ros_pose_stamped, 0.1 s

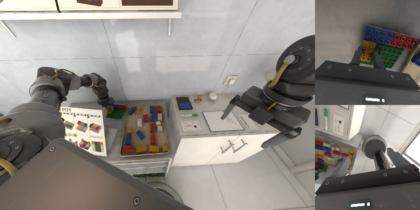R 380 -146 404, 0 0 -100, -51 -86 0, 110. L 492 614 29, 0 0 -100, 26 -96 0, 30. Base. Camera 123 31 687, 63 27 -73, 39 -92 0
right_pose: {position: {x: 0.3802, y: -0.1458, z: 0.4038}, orientation: {x: -0.965, y: 0.262, z: 0.001, w: 0.000}}
right_gripper: {position: 0.1100}
left_pose: {position: {x: 0.4921, y: 0.6136, z: 0.0285}, orientation: {x: 0.991, y: 0.133, z: 0.000, w: 0.000}}
left_gripper: {position: 0.0305}
base: {forward: 0.0000, left: 0.0000, turn_left: 0.000}

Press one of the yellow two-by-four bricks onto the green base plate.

right_pose: {position: {x: 0.3808, y: -0.1453, z: 0.4037}, orientation: {x: -0.965, y: 0.262, z: 0.001, w: 0.000}}
left_pose: {position: {x: 0.4922, y: 0.6136, z: 0.0144}, orientation: {x: 0.991, y: 0.133, z: 0.001, w: 0.001}}
left_gripper: {position: 0.0194}
